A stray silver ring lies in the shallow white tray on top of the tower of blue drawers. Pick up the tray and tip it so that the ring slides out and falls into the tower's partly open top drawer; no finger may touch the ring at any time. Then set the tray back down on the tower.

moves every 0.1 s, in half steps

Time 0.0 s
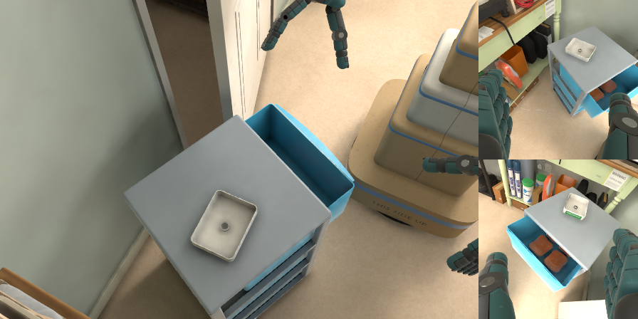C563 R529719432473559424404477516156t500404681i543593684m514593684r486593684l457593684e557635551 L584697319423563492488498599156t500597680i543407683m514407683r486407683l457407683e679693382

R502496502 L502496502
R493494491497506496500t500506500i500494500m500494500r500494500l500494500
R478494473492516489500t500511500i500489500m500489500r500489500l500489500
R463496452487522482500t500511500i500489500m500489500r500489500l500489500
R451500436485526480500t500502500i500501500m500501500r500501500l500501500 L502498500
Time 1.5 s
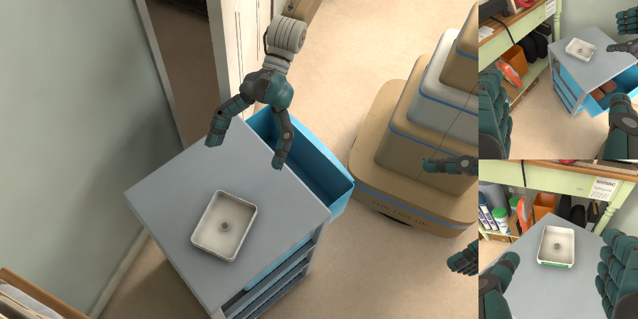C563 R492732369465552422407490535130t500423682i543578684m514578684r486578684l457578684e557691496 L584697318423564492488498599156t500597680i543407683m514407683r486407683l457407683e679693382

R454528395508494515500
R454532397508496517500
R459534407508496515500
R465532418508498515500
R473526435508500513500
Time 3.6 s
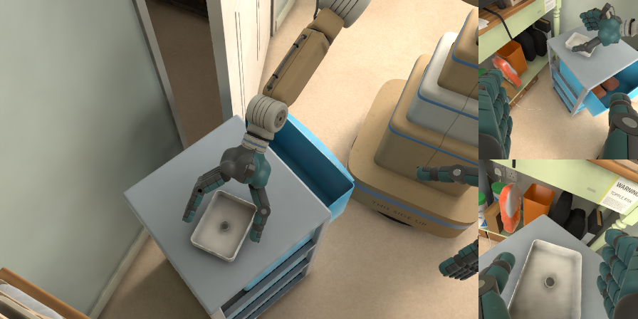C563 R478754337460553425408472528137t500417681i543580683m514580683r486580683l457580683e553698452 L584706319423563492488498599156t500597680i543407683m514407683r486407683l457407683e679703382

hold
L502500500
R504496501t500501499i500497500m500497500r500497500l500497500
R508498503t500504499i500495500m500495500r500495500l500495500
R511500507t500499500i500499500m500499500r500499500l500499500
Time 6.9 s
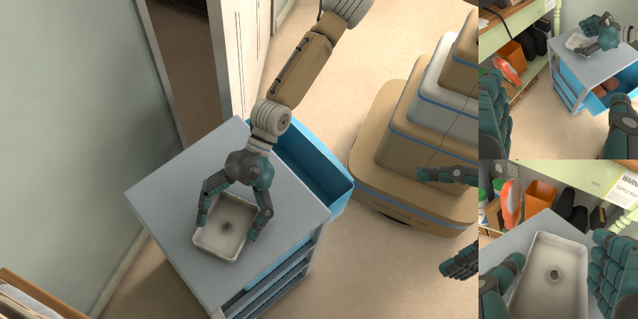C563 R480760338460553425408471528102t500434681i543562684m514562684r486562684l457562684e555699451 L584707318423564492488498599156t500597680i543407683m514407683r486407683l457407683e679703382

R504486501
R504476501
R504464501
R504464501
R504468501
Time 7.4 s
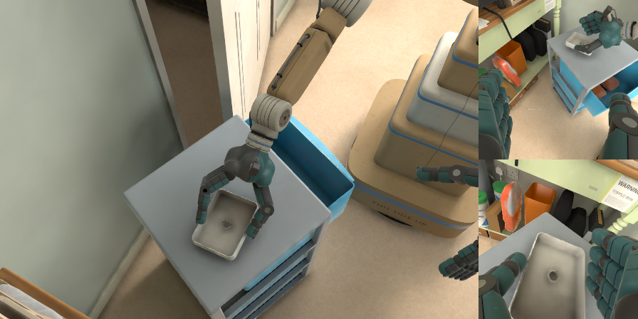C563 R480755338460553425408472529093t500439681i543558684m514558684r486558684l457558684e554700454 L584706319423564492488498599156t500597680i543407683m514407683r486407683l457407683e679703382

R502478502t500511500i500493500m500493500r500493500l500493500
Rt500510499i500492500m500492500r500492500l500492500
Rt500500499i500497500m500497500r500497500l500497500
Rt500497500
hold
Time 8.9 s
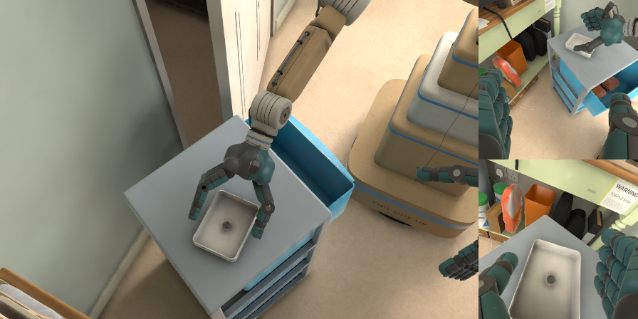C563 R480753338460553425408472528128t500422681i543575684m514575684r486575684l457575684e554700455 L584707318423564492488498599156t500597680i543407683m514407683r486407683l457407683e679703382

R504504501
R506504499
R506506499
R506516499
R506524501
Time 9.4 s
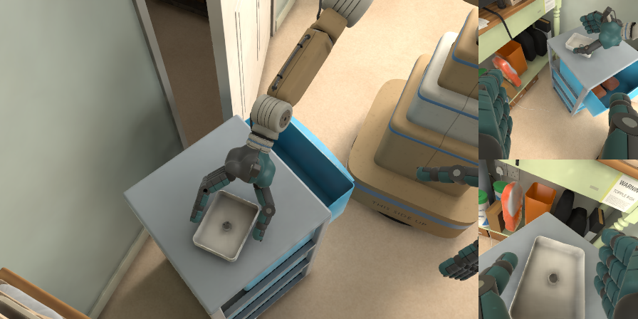C563 R481757338460553425408472528128t500422681i543575684m514575684r486575684l457575684e555700453 L584707318423564492488498599156t500597680i543407683m514407683r486407683l457407683e679703382

R504528501
R502524502
R504512501
hold
hold
hold
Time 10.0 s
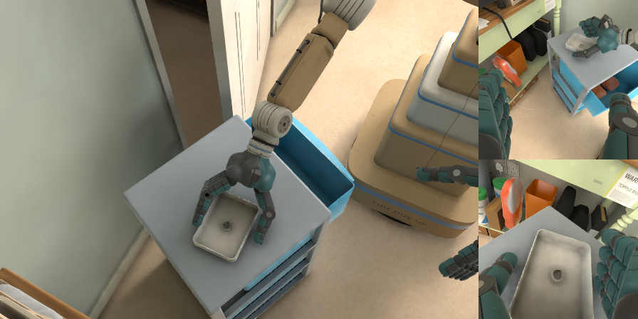C563 R481762338460553425408472528128t500422681i543575684m514575684r486575684l457575684e555699451 L584707318423564492488498599156t500597680i543407683m514407683r486407683l457407683e679703382

Rt500503500i500497500m500497500r500497500l500497500
Rt500509500i500491500m500491500r500491500l500491500
Rt500511500i500489500m500489500r500489500l500489500
Rt500511500i500489500m500489500r500489500l500489500
Rt500511500i500489500m500489500r500489500l500489500
Rt500511500i500489500m500489500r500489500l500489500
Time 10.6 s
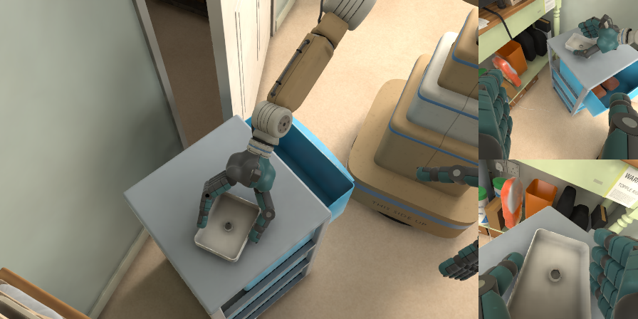C563 R481762338460553425408472528104t500432681i543562684m514562684r486562684l457562684e555699451 L584707318423564492488498599156t500597680i543407683m514407683r486407683l457407683e679703382

Rt500501500i500501500m500501500r500501500l500501500
Rt500506501i500501500m500501500r500501500l500501500
Rt500511501i500498500m500498500r500498500l500499500
Rt500513501i500496500m500496500r500496500l500496500
Rl500495500
Rt500512500i500494500m500494500r500494500l500494500
R504492501
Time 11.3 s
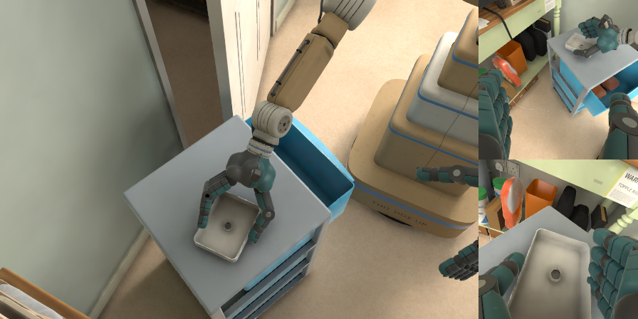C563 R481762338460553425408472528102t500434681i543562684m514562684r486562684l457562684e555699451 L584707318423564492488498599156t500597680i543407683m514407683r486407683l457407683e679703382

R504486501
R502478502
R502468502
R504464503
R504466501
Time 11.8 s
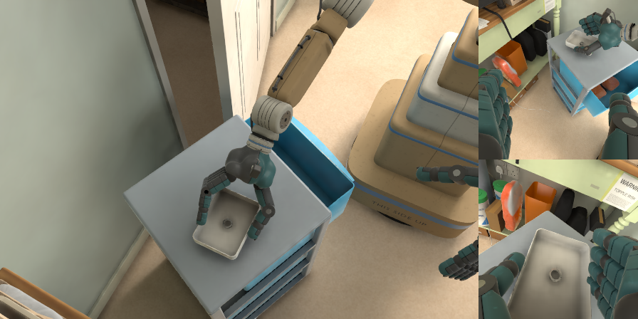C563 R481756338460553425408472529102t500434680i543562684m514562684r486562684l457562684e555700453 L584707318423564492488498599156t500597680i543407683m514407683r486407683l457407683e679703382

R504474501
R504484499
hold
hold
hold
R512494515507494505500
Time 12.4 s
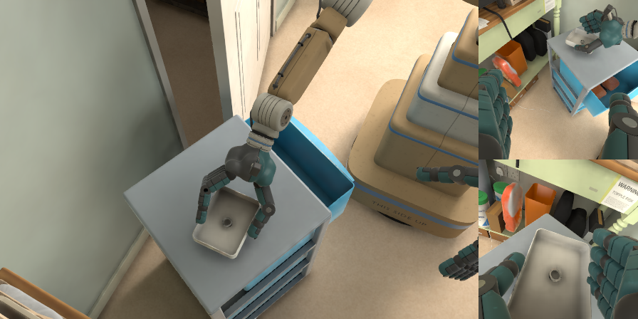C563 R481754338460553425408472528102t500434680i543562684m514562684r486562684l457562684e555700454 L584707318423564492488498599156t500597680i543407683m514407683r486407683l457407683e679703382

R520494532516488512500
R528490547522482517500
R535486552527478523500
R542482561530476530500
R547478568533474534500
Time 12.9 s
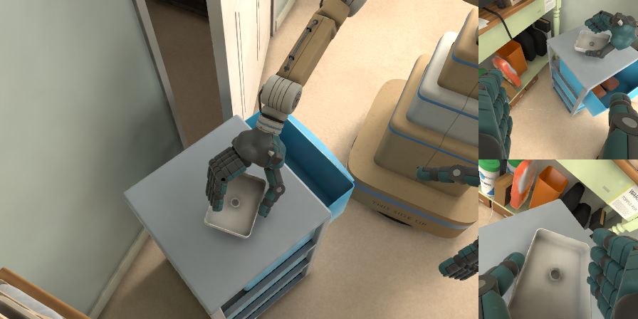C563 R489753350462561431413451505102t500434680i543562684m514562684r486562684l457562684e558704467 L584707318423564492488498599156t500597680i543407683m514407683r486407683l457407683e679703382

R551476576533474538500
R551478578532474540500
R553482582530476540500
R554484586530476542500
R554488588530476542500
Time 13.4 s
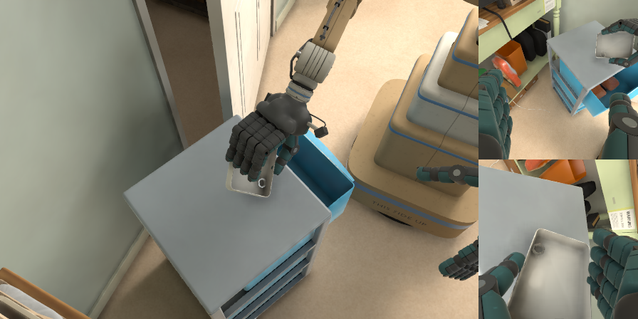C563 R502748372453564440439427469102t500434680i543562684m514562684r486562684l457562684e570709487 L584707318423564492488498599156t500597680i543407683m514407683r486407683l457407683e679703382

R554490586528476543500
R551492582528476543500
R547496578528476543500
R540500571528476543500
R535502564526478545500
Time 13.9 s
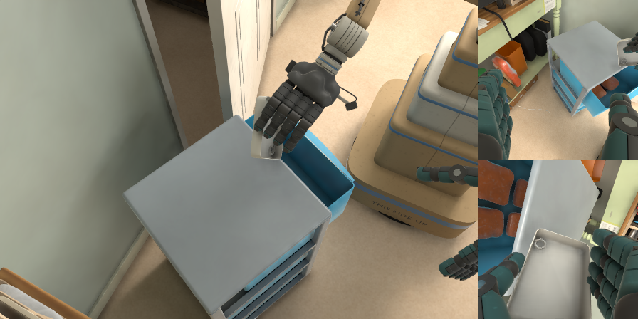C563 R515747394441558444481423439102t500434680i543562684m514562684r486562684l457562684e592710505 L584706319423564492488498599156t500597680i543407683m514407683r486407683l457407683e679703382

R529504553526478545500
R526508543526480543500
R520506528524480541500
R517508518521482540500
R515508508521482538500
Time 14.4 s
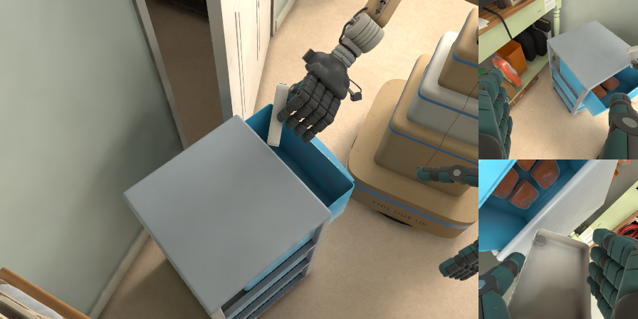C563 R520749404432546443523440424102t500434680i543562684m514562684r486562684l457562684e610709510 L584707318423564492488498599156t500597680i543407683m514407683r486407683l457407683e679703382

R515506504521482534500
R514504498518482532500
R514504498518482532500
R512504498518482532500
R512502498518482530500
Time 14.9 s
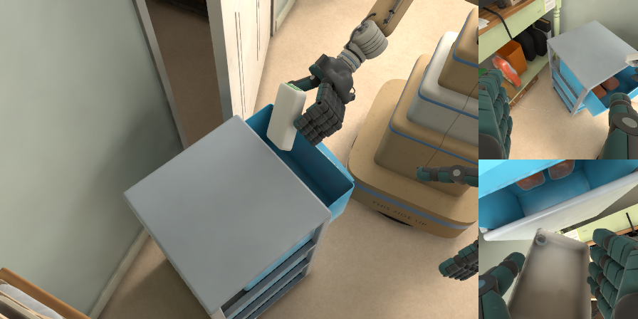C563 R523751404429535438552467421102t500434680i543562684m514562684r486562684l457562684e617708510 L584707318423564492488498599156t500597680i543407683m514407683r486407683l457407683e679703382

R510500501517484524500
R508498503515488518500
R504498503508494511500
hold
hold
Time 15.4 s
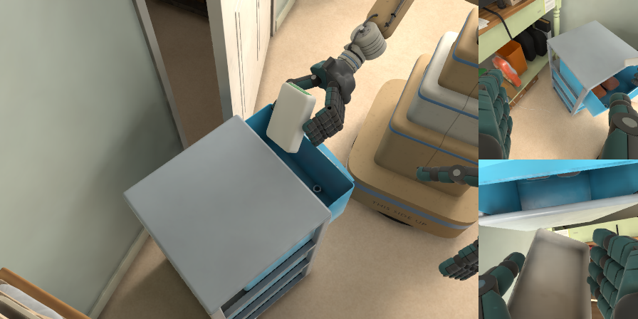C563 R525751404430531435563484424102t500434680i543562684m514562684r486562684l457562684e618707511 L584707319423564492488498599156t500597680i543407683m514407683r486407683l457407683e679703382

hold
hold
hold
R500498502
hold
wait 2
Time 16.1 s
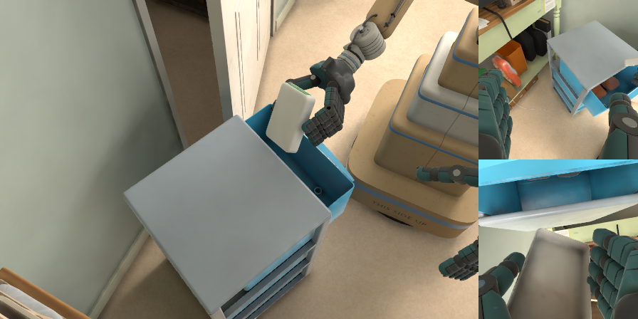C563 R525751404430531436563483424102t500434680i543562684m514562684r486562684l457562684e617707511 L584707318423564492488498599156t500597680i543407683m514407683r486407683l457407683e679703382

R498496500495504493500
R496494501488512483500
R492492501480518474500
R490490501477520465500
R488488500474522459500
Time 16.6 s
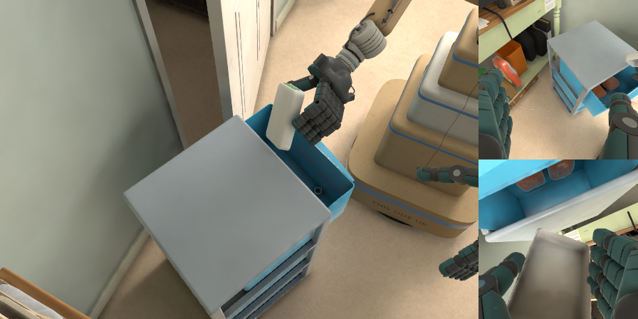C563 R522750404430538440545458421102t500434680i543562684m514562684r486562684l457562684e616708510 L584707318423564492488498599156t500597680i543407683m514407683r486407683l457407683e679703382

R488486500472526455500
R487486494472526453500
R486484486471524451500
R482484472471524451500
R478486459473524451500
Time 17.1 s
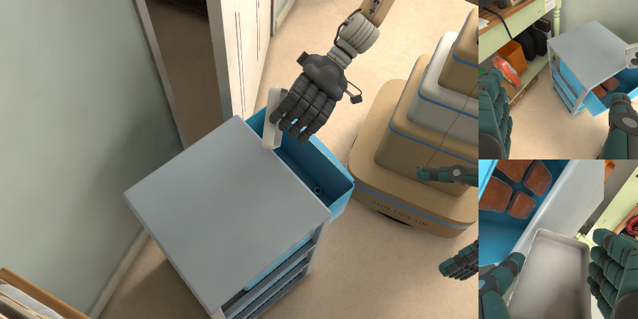C563 R518748399437553444500427432102t500434680i543562684m514562684r486562684l457562684e603709509 L584707319423564492488498599156t500597680i543407683m514407683r486407683l457407683e679703382

R472488443472524453500
R467492434472524453500
R460494425472524453500
R454496415472526453500
R450500410470526454500
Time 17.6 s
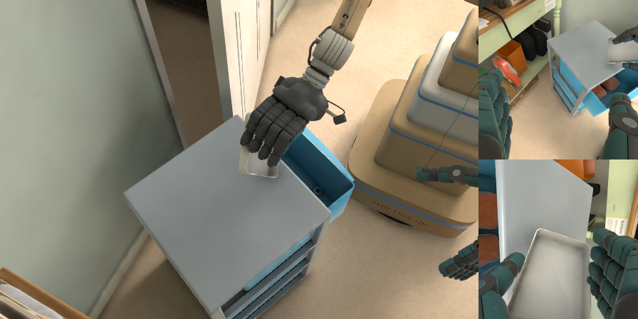C563 R507748379449563442451423459102t500434680i543562684m514562684r486562684l457562684e579711494 L584707318423564492488498599156t500597680i543407683m514407683r486407683l457407683e679703382

R445504408470526456500
R445508408470524456500
R446510410468524456500
R446512414466526458500
R449514420464526460500
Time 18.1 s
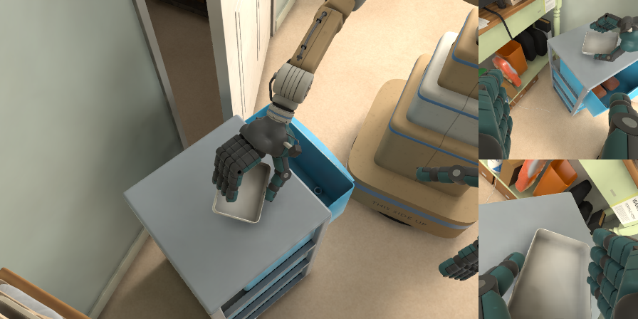C563 R491752354461564434416445497102t500434680i543562684m514562684r486562684l457562684e560706472 L584707318423564492488498599156t500597680i543407683m514407683r486407683l457407683e679703382

R456512431465524466500
R464510442468524472500
R472510453473520479500
R479512462478516485500
R487520478485512492500
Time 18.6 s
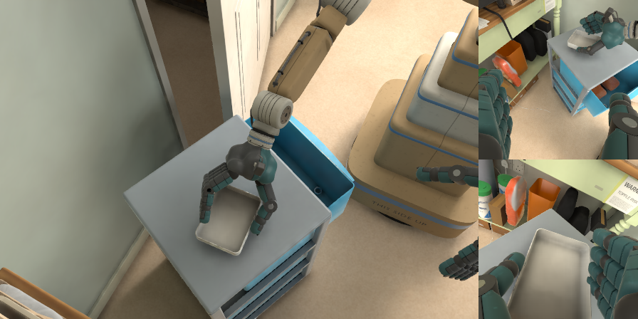C563 R482756339462555425408469524102t500434680i543562684m514562684r486562684l457562684e555700456 L584707318423564492488498599156t500597680i543407683m514407683r486407683l457407683e679703382

R494526487491508495500
R499526496496506499500
R502516500
R504510503
R504502501
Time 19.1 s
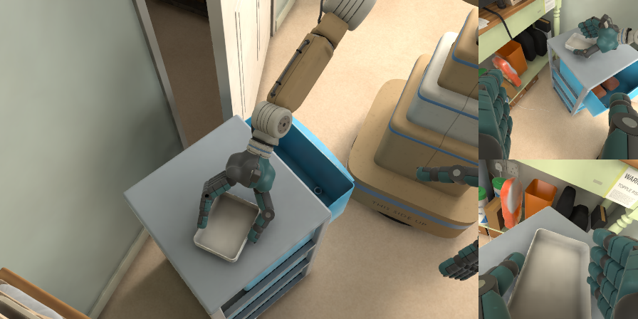C563 R481762338460553425409471528102t500434680i543562684m514562684r486562684l457562684e555699450 L584707318423564492488498599156t500597680i543407683m514407683r486407683l457407683e679703382

hold
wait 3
R504496503t500506500i500497500m500497500r500497500l500497500
R505496505t500499500i500499500m500499500r500499500l500499500
R505494505i500501500m500501500r500501500l500501500
R504492503t500499500i500502500m500502500r500502500l500502500
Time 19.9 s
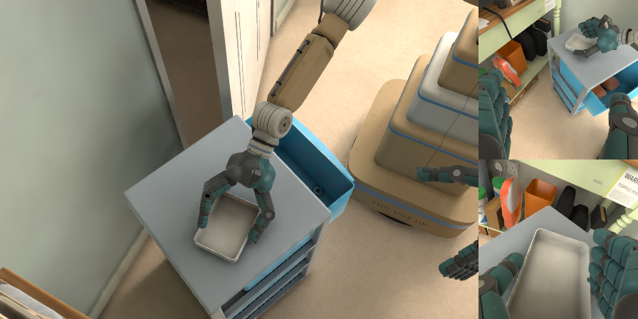C563 R481762338460553425409471528104t500432680i543562684m514562684r486562684l457563684e555699450 L584707318423564492488498599156t500597680i543407683m514407683r486407683l457407683e679703382

R504484501t500499500i500503500m500503500r500503500l500503500
R504472499t500498500i500503500m500503500r500503500l500503500
R510452503t500491500i500508500m500508500r500508500l500510500
R519438508t500486500i500513500m500513500r500513500l500514500
R534424516t500487500i500513500m500513500r500513500l500514500
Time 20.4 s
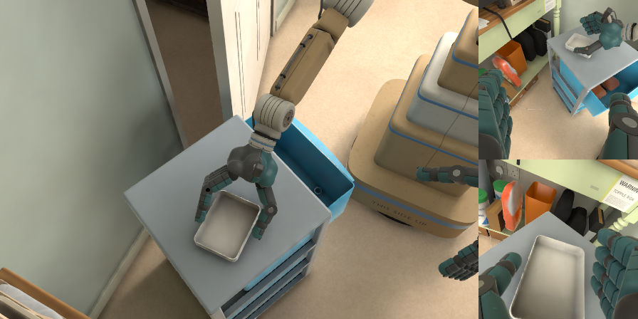C563 R482754339460553425409471529120t500426681i543572684m514572684r486572684l457572684e556701456 L584707318423564492488498599156t500597680i543407683m514407683r486407683l457407683e679703382

R551416521l500509500
R568424529
R579442534
R577466530
R562482524498498498500
